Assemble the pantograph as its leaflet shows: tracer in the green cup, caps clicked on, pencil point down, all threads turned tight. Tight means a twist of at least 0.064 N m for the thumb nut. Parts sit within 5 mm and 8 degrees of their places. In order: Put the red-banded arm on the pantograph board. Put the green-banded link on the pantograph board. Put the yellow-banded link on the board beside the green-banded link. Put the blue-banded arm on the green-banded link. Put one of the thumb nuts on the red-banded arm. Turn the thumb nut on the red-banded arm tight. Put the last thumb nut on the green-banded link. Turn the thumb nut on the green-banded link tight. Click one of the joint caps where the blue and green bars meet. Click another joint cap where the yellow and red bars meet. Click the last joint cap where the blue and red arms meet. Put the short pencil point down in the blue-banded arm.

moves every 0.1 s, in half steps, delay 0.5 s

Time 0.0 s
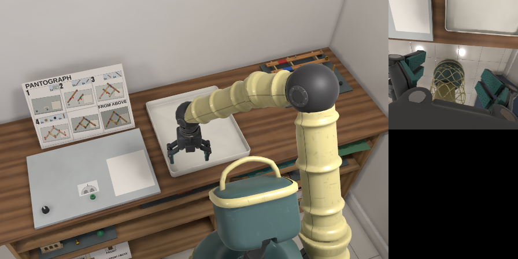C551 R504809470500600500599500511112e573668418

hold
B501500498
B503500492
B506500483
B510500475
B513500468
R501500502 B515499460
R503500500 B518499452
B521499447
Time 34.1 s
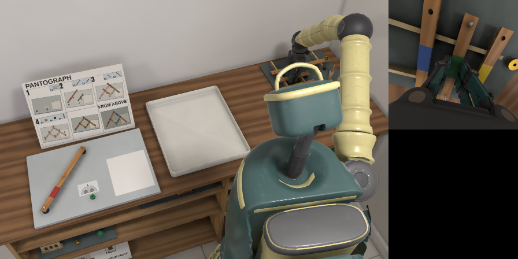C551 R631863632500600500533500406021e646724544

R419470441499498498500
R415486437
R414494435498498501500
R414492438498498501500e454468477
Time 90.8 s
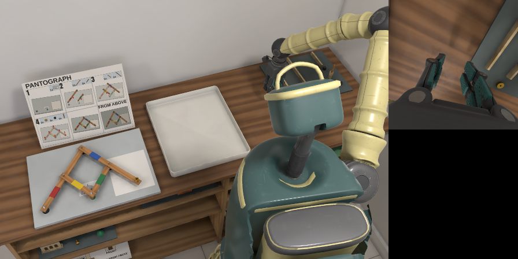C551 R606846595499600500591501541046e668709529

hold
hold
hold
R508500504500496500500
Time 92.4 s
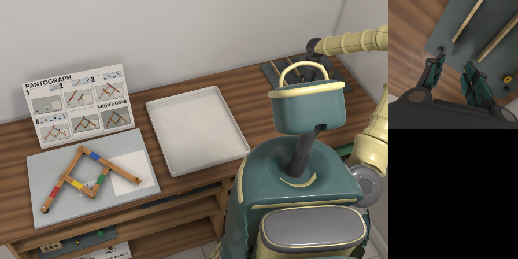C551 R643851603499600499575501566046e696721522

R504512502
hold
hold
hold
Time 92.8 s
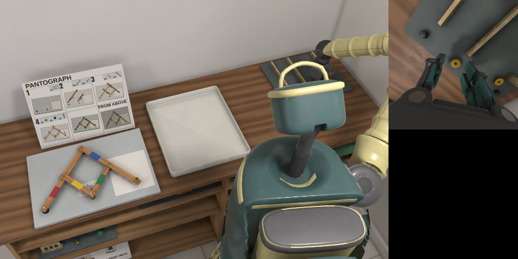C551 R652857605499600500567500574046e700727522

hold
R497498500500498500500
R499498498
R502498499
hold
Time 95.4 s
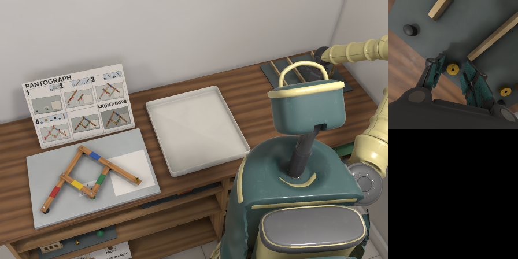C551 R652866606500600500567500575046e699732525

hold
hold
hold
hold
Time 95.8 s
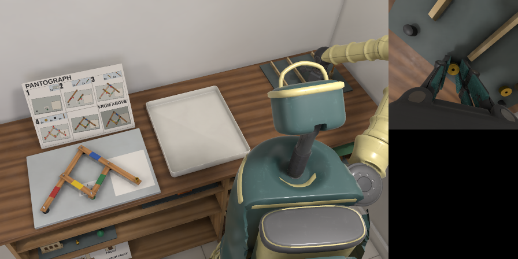C551 R652866606500600500567500575023e699732525

hold
hold
R497498500
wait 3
R500486500
R499468498
R492442496499498498500e506472482
R482426496499494498500e506466478
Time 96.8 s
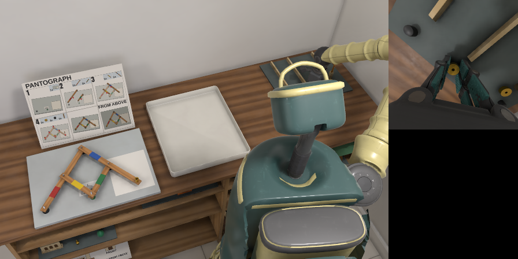C551 R652866606500600500567500575023e698732526

R457430490500482500500e493464485
R434448483500472500500e484472495
R421470480499466498500e473482508
R414484478500464500500e468490515
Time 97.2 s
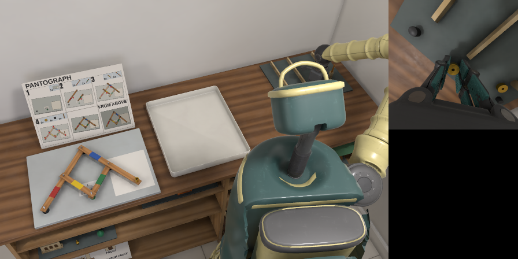C551 R651859606500600500566500575022e699728523

R413490476500464500500e467494516
R414490478498464501500
R418490480498466501500
R425492482500468500500
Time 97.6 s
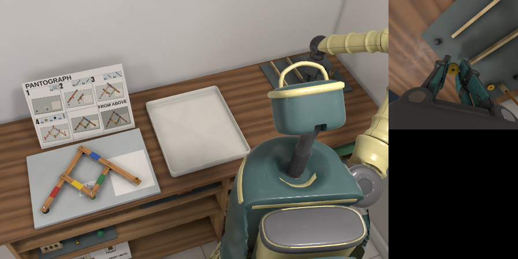C551 R639847603501600500551500586022e696722522

R436494484500474500500
R449496487501480502500e481504512
R463496491500484503500
R475496494498488501500
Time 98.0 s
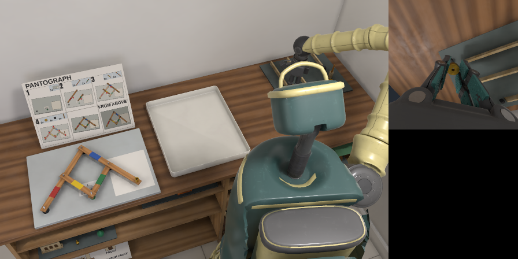C551 R620845598501600500526500597022e688720526

R482498496
R488498497500498500500
R496498498500498500500
R502498499
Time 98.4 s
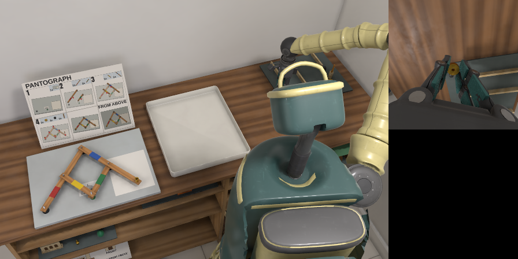C551 R609844595500600500509500600022e683720528

hold
hold
hold
B500500503
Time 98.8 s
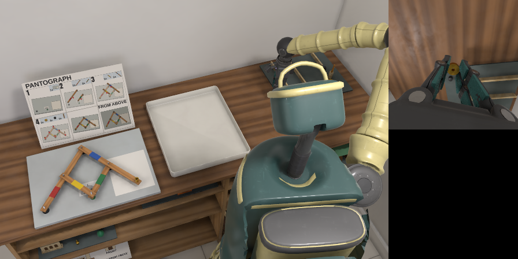C551 R606844595500600500506500600022e681720529

B500500510
R497500500 B500500519
B500500527
R496500501 B500500534
B500500541
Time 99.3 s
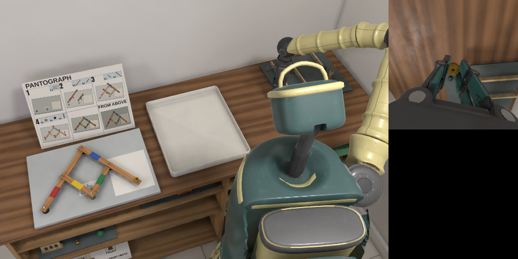C551 R606844595500600499505501600022e681720529

R497498500 B500500547
B500500553
B500500560
R497500500 B500500565
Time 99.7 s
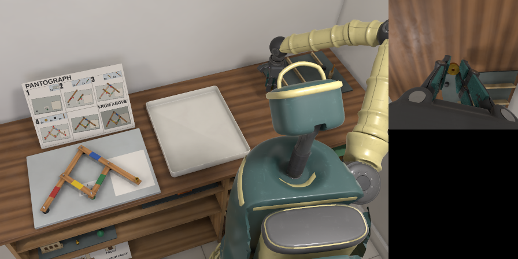C551 R593844596500600499499501600022e670720537

B500500569
B500500573
R499498498 B500500577
B500500580
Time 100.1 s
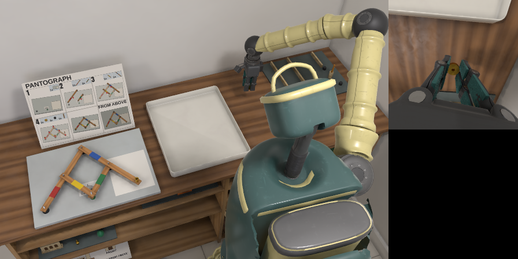C551 R568844596500600499486501599022e654720546

B500500581
B500500582
R499498498501498502500 B500500582
B500500582
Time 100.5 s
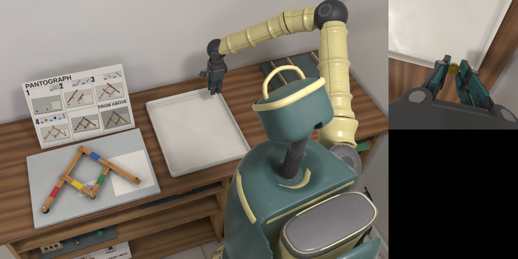C551 R521844588500600499463501593022e612720561

B500500580
B500500578
B500500576
B500500573
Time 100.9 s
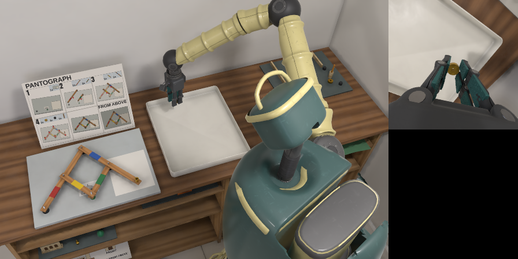C551 R476844567501600500441501580022e571720564

R502500499 B500500568
B500500564
R501498502 B500500558
R501498502 B500500552
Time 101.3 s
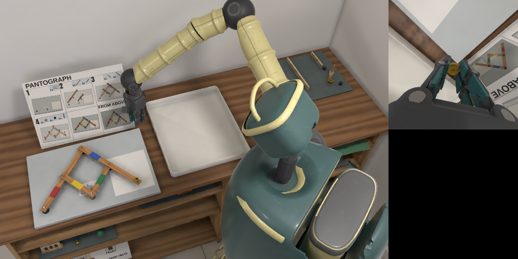C551 R439844537500600500422500563022e532720557

R501498502500502500500 B500500546
B500500539
B500500533
R503500500 B500500525
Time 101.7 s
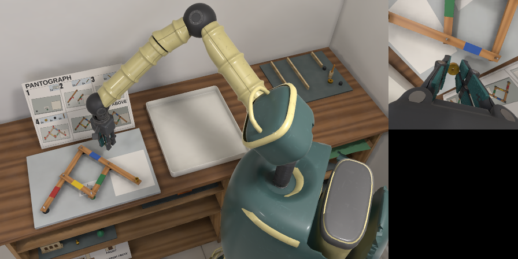C551 R417844509500600500412500548022e509720548

B500500517
R502498503 B500500509
hold
hold
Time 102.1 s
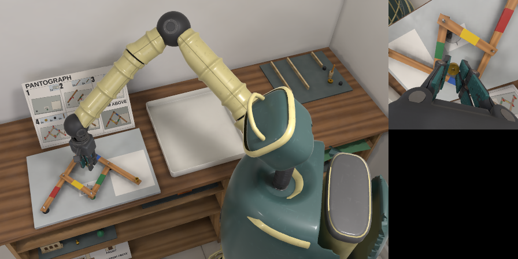C551 R402844483500600500406500534022e485719534

hold
hold
R494500492500498500500
R488502484500494500500
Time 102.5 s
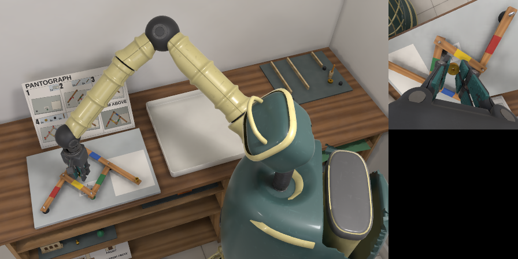C551 R399844475500600500405500530022e481719531

R474504470500486500500
R461504457500480500500
R449508441500474500500
R440510430501470502500e449534451
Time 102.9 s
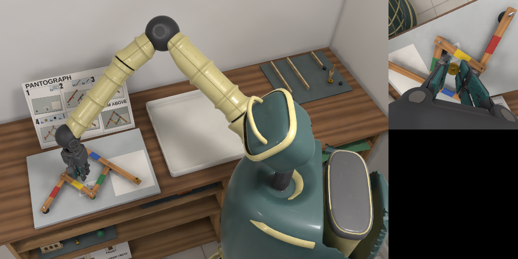C551 R398844475500600500404500529022e481720531

R437512425501468502500e447542448
R437510425498466501500
R442510431498468501500
R449510438500474503500
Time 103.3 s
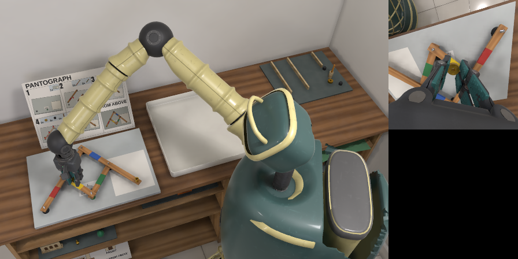C551 R390845466501600500401501515022e473724524

R458510449500478503500
R468510462500482503500
R476512473500488503500
R485514481500492500500e486524485
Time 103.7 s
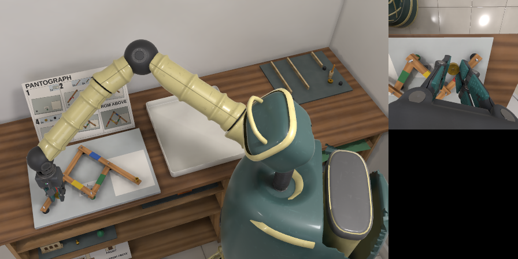C551 R376848450501600500400501490022e462733512

R493512491500496500500
R495508496
hold
hold
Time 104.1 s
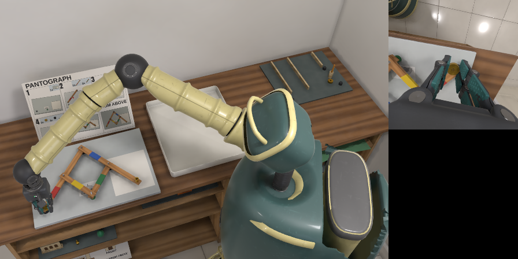C551 R369851441500600500403500477022e456738503

hold
hold
hold
R501500502
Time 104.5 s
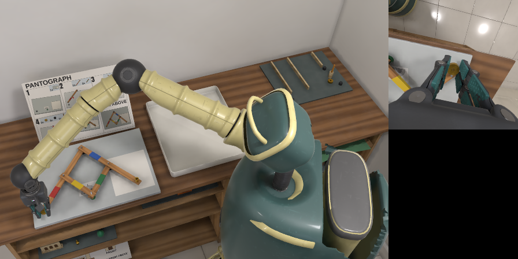C551 R367852440500600500403500475022e455741502

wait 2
R496498505
R494498515
R490500526
R486502531
R488504527
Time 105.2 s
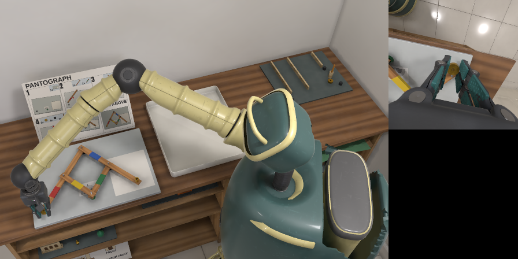C551 R367853440500600500403500475022e455741503

R492506519
R495506509
R498506501
hold
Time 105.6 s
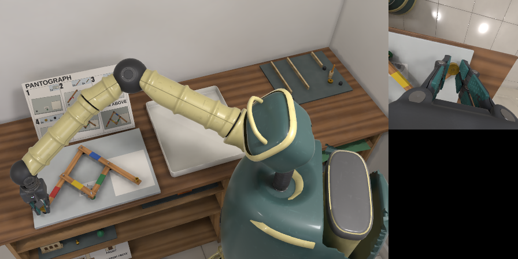C551 R366853444500600500403500475022e455741504

hold
R500498500
hold
hold
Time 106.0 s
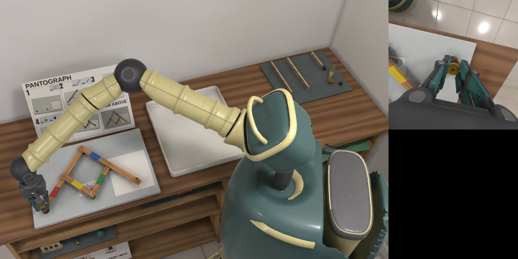C551 R364854448500600500403500475022e455743505

R500504500
R500508500
R500512500
R500512500
R500512500
R500510500
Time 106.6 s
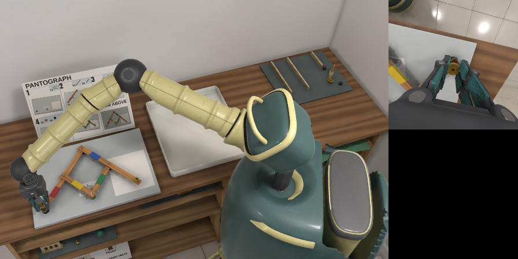C551 R364855448500600500403500475022e455743505

hold
hold
R500504500500544500500e498496494
R500504500500588500500
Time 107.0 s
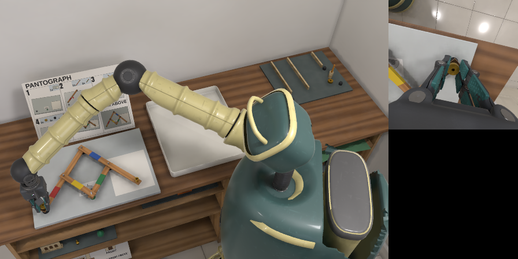C551 R364857448500600500403500475022e454745505

R500504500500602500500
R500504500500604500500e499476473
R500504500500606500500
R500502500500606500500
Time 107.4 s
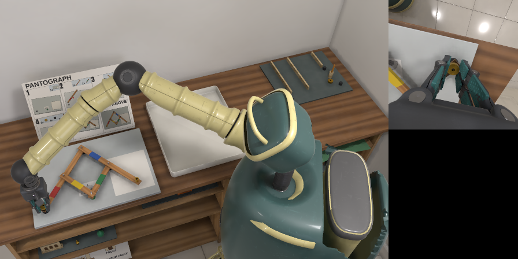C551 R364858448500600500402500479022e454744504

R500502500502604499500e497474464
R500502500502604499500
R500502500500604500500
R500502500500604500500e501474459
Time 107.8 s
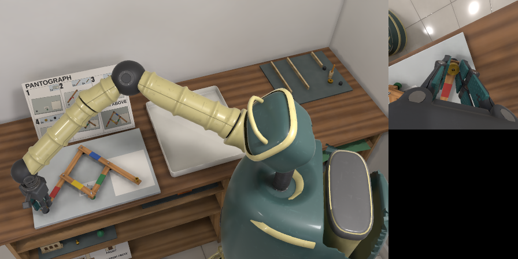C551 R364858448500600500416500554022e454738498

R500502500500604500500
R500502500500602500500
R500502500500602500500e499478450
R500500500500604500500
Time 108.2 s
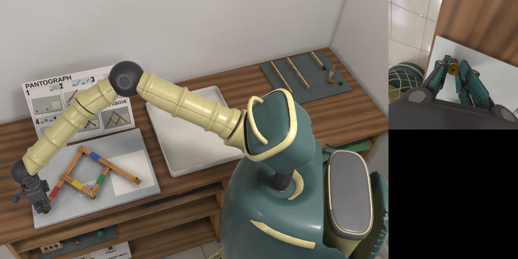C551 R364858448500600500480500598022e454732490

R500500500500604500500
R500500500502604499500e501486446
R500500500502602499500
R500500500500602500500
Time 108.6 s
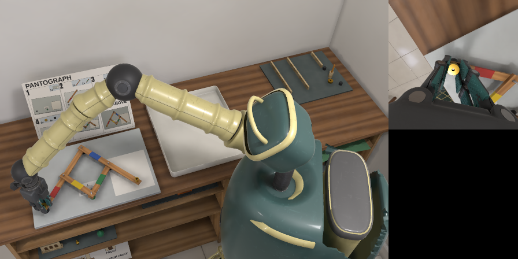C551 R364858448500600500556500583022e454727480

R500500500500604500500
R500500500502596499500e501494443
R500500500503558500500
R500500500501520502500
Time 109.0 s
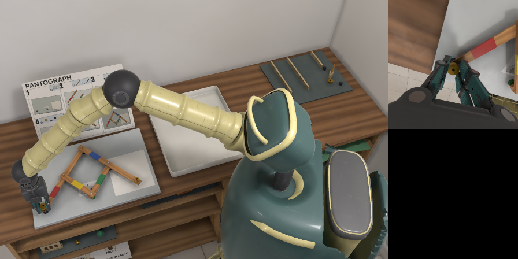C551 R364858448500600500598500518022e454723468

hold
hold
R500500500500500500510
hold
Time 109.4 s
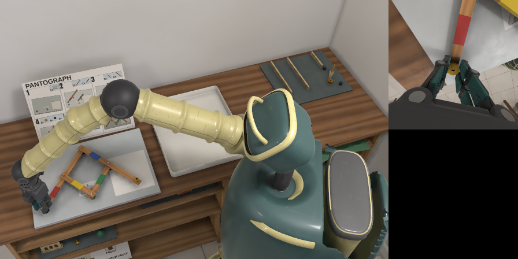C551 R364858448500600500586500448022e455721457

hold
hold
R500498500500476500500
R500498500500434500500
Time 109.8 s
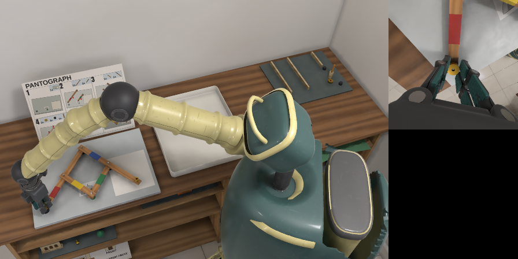C551 R364858448500600500583500445022e455721456

R500500500500408500500e499508554
R500500500500400500500
R500500500500400500500
R500498500500400500500e497514558
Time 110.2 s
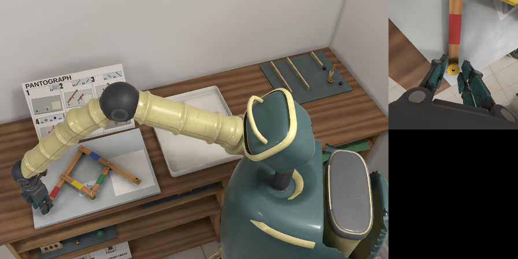C551 R364858448500600500585500447033e454721458

R502500499500398500500
R500500500500398500500
R500500500500400500500e499522554
R500500500500400500500
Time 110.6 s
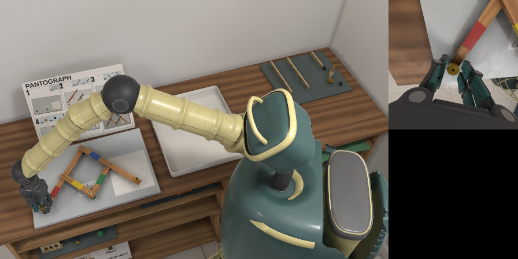C551 R364858448500600500600500503033e454723466

R501500502500400500500
R500500500500400500500e501526547
R500500497500400500500
R502500499500398500500
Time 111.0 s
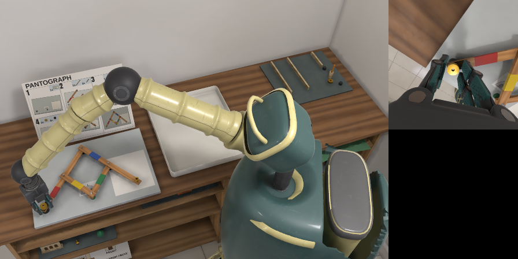C551 R364858448500600500561500579033e454727481

R500498500500398500500e502528542
R500500500500400500500
R500502500500400500500
R502502499500400500500e500530533
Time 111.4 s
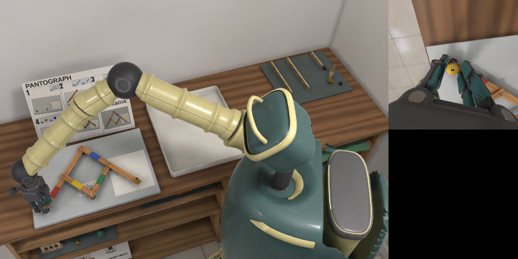C551 R364858448500600500489500599033e454733491

R502500499500400500500
R500498500500400500500
R502500499500398500500e501528524
R499500498500398500500
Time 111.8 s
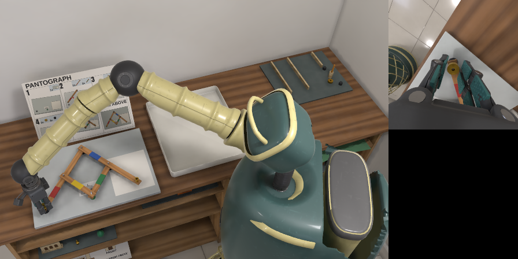C551 R364858448500600500422500563033e454739499

R500500500500400500500e500532523
R500500500500400500500
R501500502500398500500
R502500499500398500500e501526517
